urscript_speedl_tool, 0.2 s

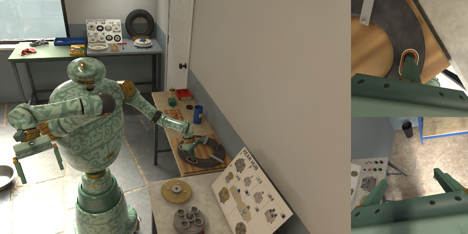R -418 687 666, 40 73 -56, -87 11 -48, 110. L 164 1093 1230, 25 95 -17, -56 0 -83, 0. Base. Camera 1131, 3 54 84, 100 -5 0

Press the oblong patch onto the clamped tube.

speedl(in_tool([0.000, 0.000, 0.000, 0.00, 0.00, 0.00]), a=5) # right
rq_move(0) # right
speedl(in_tool([0.007, -0.004, -0.036, 0.00, 0.00, 0.00]), a=5) # left
rq_move(253) # left
set_base([0.000, 0.000, 0.00])
